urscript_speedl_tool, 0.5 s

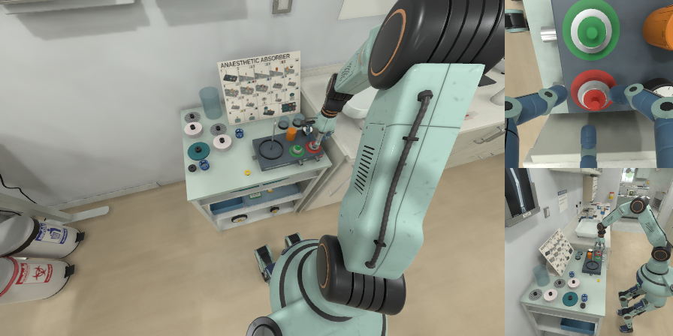R 282 575 494, 0 100 0, 31 0 95, 49, tips 0 -33 146, 28 16 146, -28 16 146. Base. Head -20 59. Camera 681, 0 86 52, 100 0 0

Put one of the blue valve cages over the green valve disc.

speedl(in_tool([0.165, -0.190, -0.053, 0.00, 0.00, 0.00]), a=5)
rq_move(156)
set_thumb([0.000, 0.000, 0.000])
set_index([0.000, 0.000, 0.000])
set_middle([0.000, 0.000, 0.000])
set_base([0.000, 0.000, 0.000])
set_head([0.00, 0.00])
